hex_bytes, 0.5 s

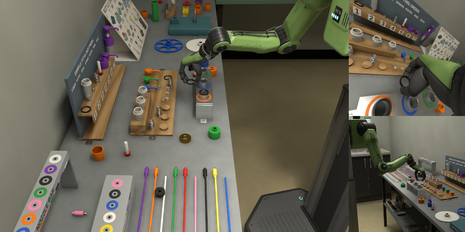R 45 741 1160, -1 100 0, -84 0 55, 29, tips 15 24 124, 24 68 125, 6 68 125, -10 42 56. Base. Camera 857, -2 62 78, 100 3 0

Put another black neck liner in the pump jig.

5EC6C17967FA7F79BFD97800800800800800800800800800800800800800800800
